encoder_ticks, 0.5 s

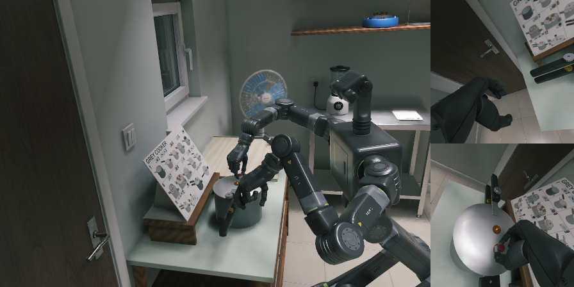R joints 107 59 -99 113 91 -53 11, 472 -174 181, 0 0 -100, 70 71 0, 8, tips 15 30 124, 15 64 126, 6 43 73, -10 40 65, -21 39 59. L joints 78 49 -34 116 64 -113 47, 460 260 304, -1 0 -100, -100 -2 1, 44, tips 15 -17 124, 24 -76 125, 6 -77 126, -10 -41 66, -21 -39 60. Torso joints 258. Base. Camera 546 1216 911, 2 -93 -38, -100 1 -7
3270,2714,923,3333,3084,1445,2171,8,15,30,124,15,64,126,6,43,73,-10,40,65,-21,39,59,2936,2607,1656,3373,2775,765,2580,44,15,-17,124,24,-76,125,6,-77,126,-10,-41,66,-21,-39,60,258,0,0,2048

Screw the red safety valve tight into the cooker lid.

3278,2713,917,3355,3026,1435,2277,0,18,57,113,21,34,112,6,44,67,-10,40,59,-20,39,54,2936,2607,1656,3373,2776,765,2580,44,15,-18,124,24,-76,125,6,-76,126,-10,-41,66,-22,-39,60,258,0,0,2048
